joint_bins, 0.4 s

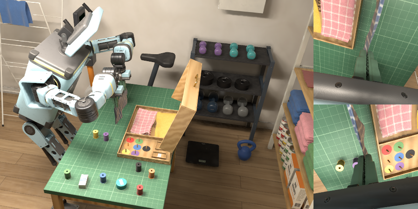R joints 120 31 -84 122 91 -94 1, 407 -90 198, 13 2 -99, 99 0 13, 2. L joints 123 31 -86 122 -88 93 1, 406 91 199, 15 1 -99, -99 0 -15, 2. Torso joints 426. Base. Camera 850 -1565 1280, -11 81 -57, 98 17 4

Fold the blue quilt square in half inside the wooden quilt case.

128 128 128 128 128 128 128 0 128 128 128 128 128 128 128 11 128 129 135 128
